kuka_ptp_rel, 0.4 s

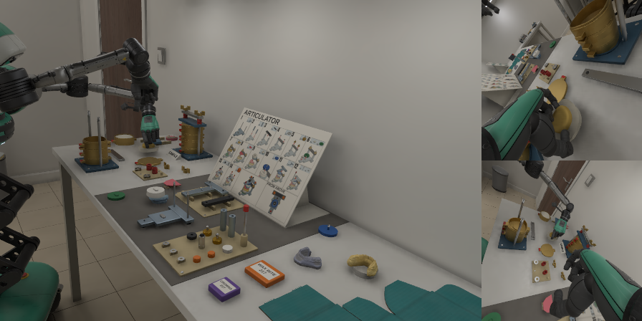R joints 126 40 -93 63 131 -85 -51, 605 -180 263, -1 1 -100, 20 98 1, 26, tips 17 18 107, 16 76 107, 6 44 74, -10 40 66, -22 39 59. L joints 105 43 -97 68 128 -67 -78, 623 185 34, 10 0 -100, 3 100 0, 28, tips 16 -18 107, 16 -77 108, 7 -44 64, -10 -41 57, -22 -41 52. Torso joints 156. Base. Camera 650 -1449 513, 22 93 -31, 98 -21 6

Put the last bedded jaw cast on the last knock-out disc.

R: PTP_REL {A1 -0.03, A2 0.07, A3 -0.01, A4 0.14, A5 -0.01, A6 0.07, A7 0.03}
R: GRIP(26.9)
L: PTP_REL {A1 8.13, A2 3.00, A3 -4.21, A4 7.69, A5 -4.23, A6 7.40, A7 20.90}
L: GRIP(13.0)
L: SET_ring({ring_x 0.2, ring_y -1.7, ring_z -0.6})
L: SET_little({little_x -0.4, little_y -1.0, little_z -1.0})
